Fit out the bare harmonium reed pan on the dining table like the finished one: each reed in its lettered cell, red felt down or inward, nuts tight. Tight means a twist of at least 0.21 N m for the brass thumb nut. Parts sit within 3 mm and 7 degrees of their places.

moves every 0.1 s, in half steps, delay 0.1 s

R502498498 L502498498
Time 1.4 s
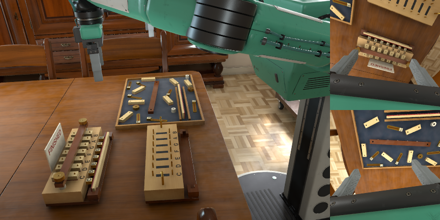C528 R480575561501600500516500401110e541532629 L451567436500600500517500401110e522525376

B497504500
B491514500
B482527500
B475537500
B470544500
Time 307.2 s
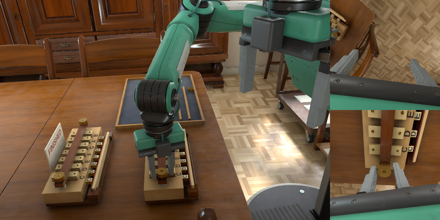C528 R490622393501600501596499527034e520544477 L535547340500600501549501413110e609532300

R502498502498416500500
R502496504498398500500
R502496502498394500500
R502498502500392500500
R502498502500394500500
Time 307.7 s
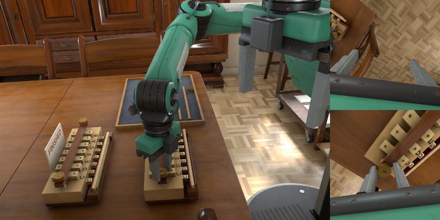C528 R490622393501600501554499584034e519546479 L535547340500600501549501413110e609532300

R502498502498394500500
R502498502498394500500
R502498502500392500500
R502498502500394500500
R502498502498394500500
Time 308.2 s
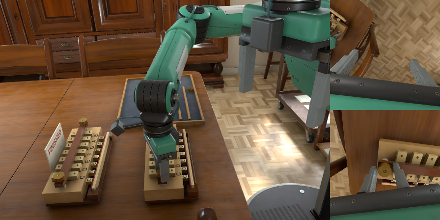C528 R490622393501600501458499591034e519549479 L535547340500600501549501413110e609532300

R502498502498394500500
R500498504498394500500
R500498502500394498500
R502498502500394498500
R504498502498394500500
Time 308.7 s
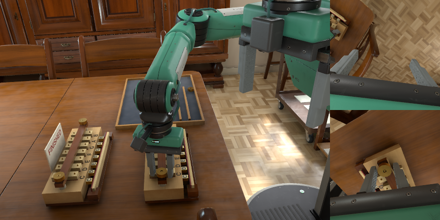C528 R490622393501600501401501514034e518552480 L535547340500600501549501413110e609532300

R502498504498394500500e500504496
R500498502498394500500
R502498502498392500500
R502498502500394500500
R502498502500394500500
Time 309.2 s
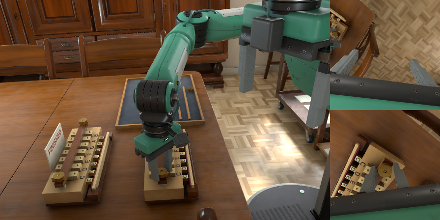C528 R490622393501600501444501417034e518553480 L535548340500600501549501413110e609531300

R502498502498394500500
R502498504498394500500
R502498502500394500500
R502498502500392500500
R502496502500400500500
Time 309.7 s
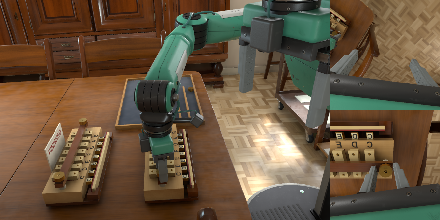C528 R490622393501600501530501404034e518555481 L535547340500600501549501413110e609531300

R502496502500438500500
hold
R502498502
R502498502500500500500
R502498502500500500465
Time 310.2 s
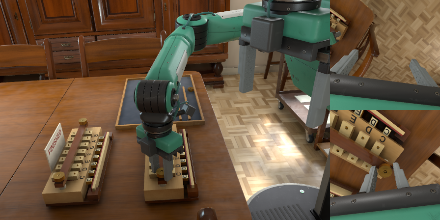C528 R490622393501600501571500429034e518555481 L535547340500600501549501413110e609531300

hold
hold
hold
R502498502500524500500
R502498502500566500500
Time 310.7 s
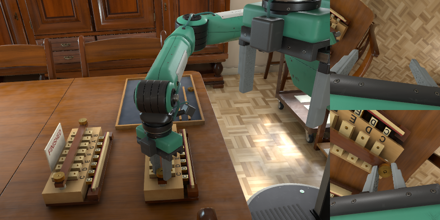C528 R490622393501600501569500428026e518555480 L535547340500600501549501413110e609531300

R502498502500596500500
R502498504500606500500
R502498504502606502500
R502498504502606500500
R502498504502606500500e504492492
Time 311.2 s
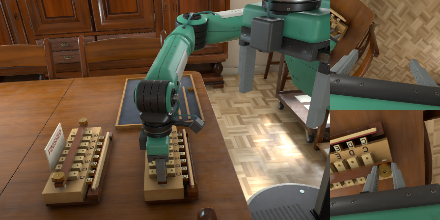C528 R490622393501600501476501403026e518555481 L535548340500600501549501413110e609531300

R502498504502608500500
R502498504502608500500
R502498504502606500500
R502498504502606500500
R502498504502606500500
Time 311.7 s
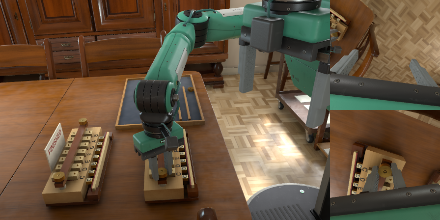C528 R490622392501600500409501459026e518553480 L535547340500600501549501413110e609531300

R502498504502608500500
R502498504502606500500
R502498504502608500500
R502498504502606500500
R504498504502606500500
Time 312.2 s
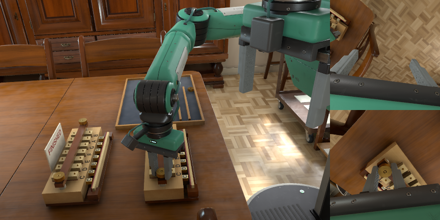C528 R490622392501600500417500556026e518551480 L535547340500600501549501413110e609531300

R504498504502606500500e506486490
R504498504502606500500
R504498504502608500500
R504498504502608500500
R504498504502606500500
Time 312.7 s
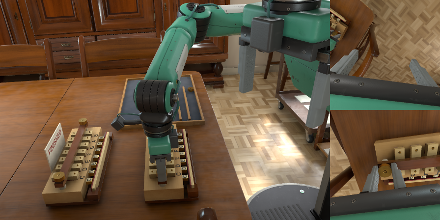C528 R490622393501600500513500599026e519547479 L535547340500600501549501413110e609532300

R504498504502606500500
R504498504504606500500
R504498504502606498500
R504498502502608498500
R504496502502582498500
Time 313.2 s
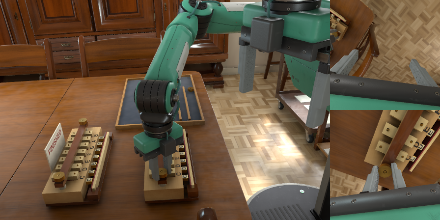C528 R490622393501600501591499542026e520544478 L535547340500600501549501413110e609532300

R504496502502540500500
hold
hold
R504496502500500500510
R504496502500500500508
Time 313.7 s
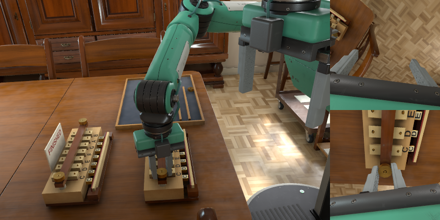C528 R490622393500600501597499525028e520543477 L535548340500600501549501413110e609532300

hold
hold
R500500504500492500500
R500500504498454498500
R502498502498414498500
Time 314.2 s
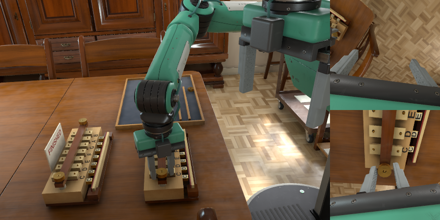C528 R490622393501600501592499539034e520544478 L535547340500600501549501413110e609532300

R502498502500398500500
R502496502498394502500
R502498502498394500500
R502498502500394500500
R502498502500394500500
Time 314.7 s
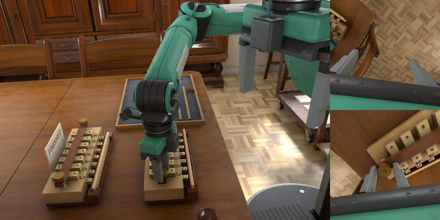C528 R490622393501600501527499596034e519547479 L535547340500600501549501413110e609532300

R502498502498394500500
R502498502498394500500
R502498504498394500500
R502498502498392500500
R500498502500394500500
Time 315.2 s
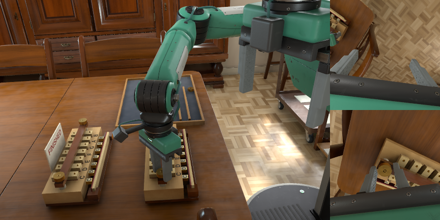C528 R490622393501600501426500568034e519550480 L535547340500600501549501413110e609532300

R500498502500394500500
R502498502498394500500
R502498504498392498500
R502498504500394500500
R502498502500394500500
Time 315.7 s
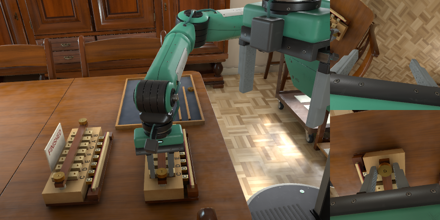C528 R490622393501600501404501474034e518553480 L535547340500600501549501413110e609532300

R502496500498394500500
R502496502498394500500
R502498504500394500500e502502494
R502498502500392500500
R502498500498392498500
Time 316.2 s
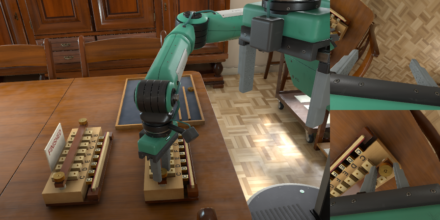C528 R490622393500600501471501404034e518554480 L535547340500600501549501413110e609531300

R502500502500394498500
R502498504500394500500
R502498502498394500500
R502498502498400500500
R502498502500438500500
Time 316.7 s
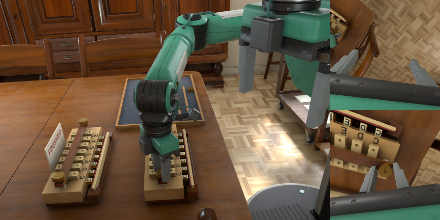C528 R490622393501600501564500423034e518556481 L535547340500600501549501413110e609531300

hold
hold
hold
R502496502500500500465
hold
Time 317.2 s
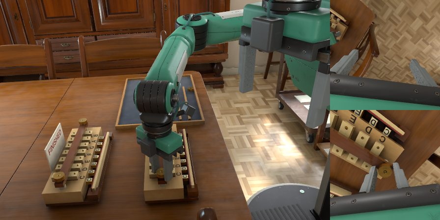C528 R490622393501600501571500429027e518556480 L535547340500600501549501413110e609531300

hold
hold
R502496502500524500500
R502496502500568502500
R502496502500596502500
R502496504500604502500
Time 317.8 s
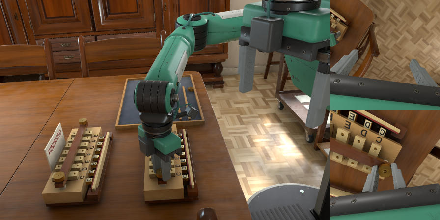C528 R490622393501600501552500415027e518555480 L535547340500600501549501413110e609531300

R500496504500606500500
R500496504502608500500
R500496504502608500500
R502496504502606502500
R502496504502608502500e504488494
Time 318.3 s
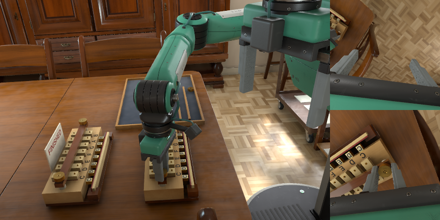C528 R490622392501600500457501410027e518555481 L535547340500600501549501413110e609531300

R502496504502608500500
R502496504502606500500
R502496504502606500500
R502496504502606500500
R502496504502608500500
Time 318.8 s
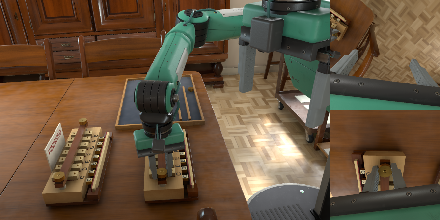C528 R490622392501600500401501488027e518552480 L535547340500600501549501413110e609532300

R502496504502606500500
R502496504502606500500
R504496504502606500500
R504496504502606500500
R504496504502606500500
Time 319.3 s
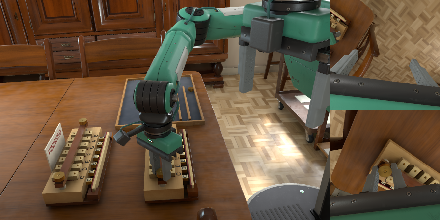C528 R490622392501600501445500584027e519550480 L535548340500600501549501413110e609532300

R504496504502608500500
R504496504502606500500
R504496504502606500500
R504496504502606500500
R504496504502608500500e504488486
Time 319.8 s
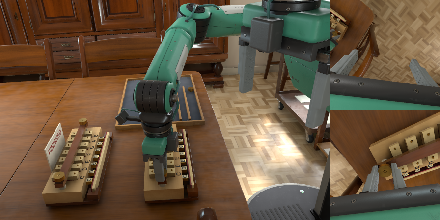C528 R490622393501600500541500591027e519547479 L535548340500600501549501413110e609532300

R504496502504608500500
R504496502504606500500
R504496502502582500500
R504496502500540500500
hold
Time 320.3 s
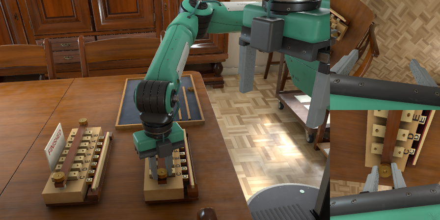C528 R490622393500600501595499530027e520544478 L535548340500600501549501413110e609531300

R504496502500502500500
hold
hold
R504496502500498500510
R504496502500498500508
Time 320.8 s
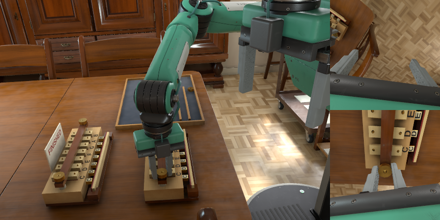C528 R490622393501600501597499525030e520544478 L535548340500600501549501413110e609531300

hold
hold
R500500504500476500500
R500498504498434498500
R502498502498406498500
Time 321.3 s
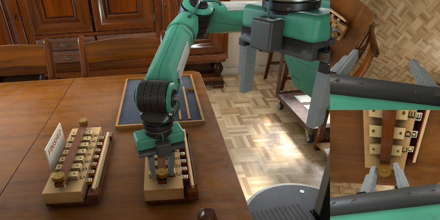C528 R490622393501600501592499539035e520545478 L535548340500600501549501413110e609531300

R502498502498396500500
R502498502500394500500
R502498502500394500500
R502498502498394500500
R502498502498394500500
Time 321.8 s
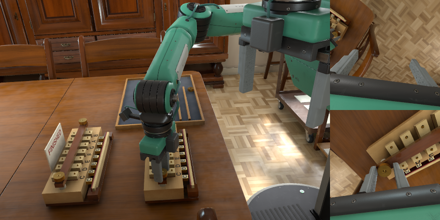C528 R490622393501600502528498596035e519548479 L535547340500600501549501413110e609531300

R502498502498396500500
R502498502498396500500
R500496502498394500500
R502498502498394500500
R502498502498394500500
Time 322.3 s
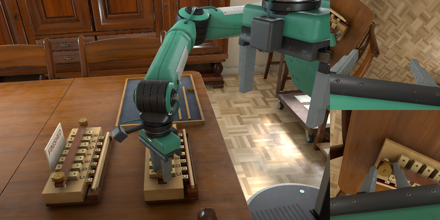C528 R490622393501600501427500569035e518551480 L535547340500600501549501413110e609531300

R502498504500394500500
R502498504500394500500
R502498502498396500500
R502498502498396500500
R502498502500394500500
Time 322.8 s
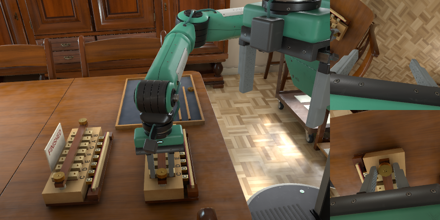C528 R490622393501600501403501477035e518553480 L535547340500600501549501413110e609531300

R502498502500394500500
R502498502498394498500
R502498502498394498500
R502498502500394500500
R502498502500394500500
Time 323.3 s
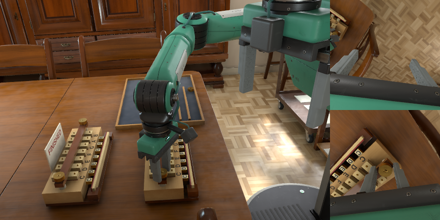C528 R490622393501600501467501406035e518555480 L535547340500600501549501413110e609531300

R502496502498394500500
R500496502498394500500
R500498502500394500500
R502498502500418500500
R504498502500460500500
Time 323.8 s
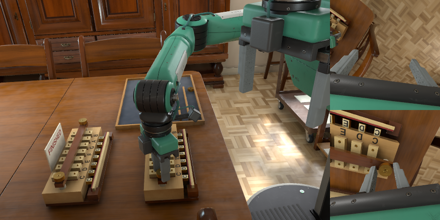C528 R490622393501600501560500420035e518556480 L535547340500600501549501413110e609531300

hold
hold
R502498502500502500465
hold
hold
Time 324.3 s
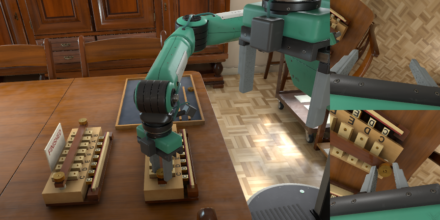C528 R490622393501600501568500426027e518556480 L535547340500600501549501413110e609531300

hold
R502498502500508500500
R502498502500546500500
R502498504500586500500e502492496 Le500500500
R502498504500604502500
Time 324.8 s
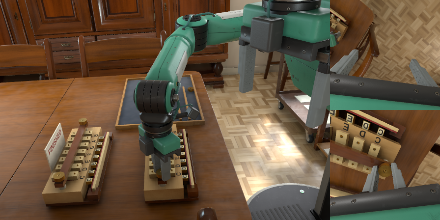C528 R490622393501600501548501412026e518556480 L535547340500600501549501413110e609531300

R502498504500608502500
R502498504502608500500
R502498504502608500500
R502498504502608500500
R502498504502610500500
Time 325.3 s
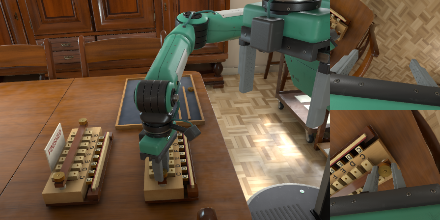C528 R490622392501600501443501418026e518554480 L535548340500600501549501413110e609531300

R502498504502610500500
R502498504502608500500
R502498504502608500500
R502498504502608500500
R502498504502608500500
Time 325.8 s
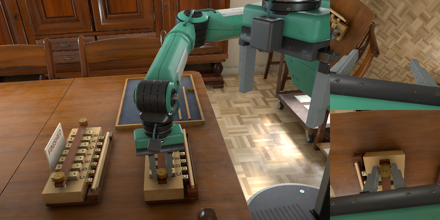C528 R490622392501600500400501497026e518553480 L535547340500600501549501413110e609531300

R502498504502608500500
R502498504502610500500
R504498504502610500500e504492488
R504498504502608500500
R504498504502608500500
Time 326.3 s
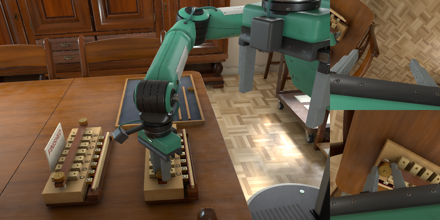C528 R490622392501600500446500584026e519550480 L535548340500600501549501413110e609531300

R504498504502610500500
R504498504502608500500
R504498504502608500500
R504498504502608500500
R504498504502608498500e507488484
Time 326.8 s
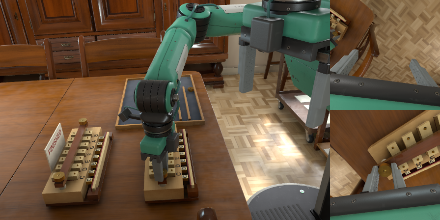C528 R490622393500600500543500590026e519548480 L535547340500600501549501413110e609531300

R504498504502602498500
R502496504502564500500
R502496504502526500500
hold
hold
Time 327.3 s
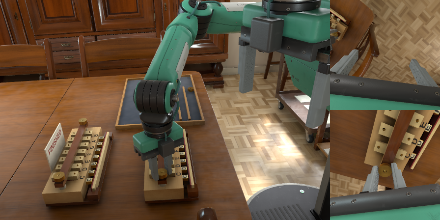C528 R490622393501600501586499551027e520545478 L535548340500600501549501413110e609531300

R504496502500500500510
R504496502500500500508
hold
hold
R502496502
R502486502
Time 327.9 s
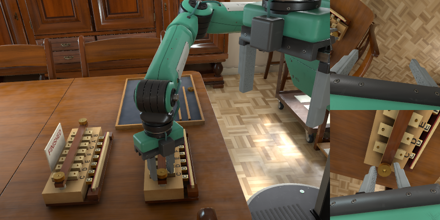C528 R490622393501600501586499551037e520545478 L535547340500600501549501413110e609531300

R502472504
R503466516500492500500
R507470528500480500500
R509478540500470500500
R510488548500466500500
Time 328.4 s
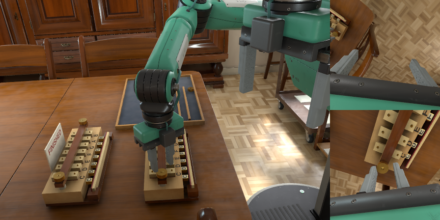C528 R491616396501600501581499559035e518540484 L535547340500600501549501413110e609531300

R510496552500464500500
R510500552500462500500
R510500552500462500500
R510500552500462500500
R512502552500462500500
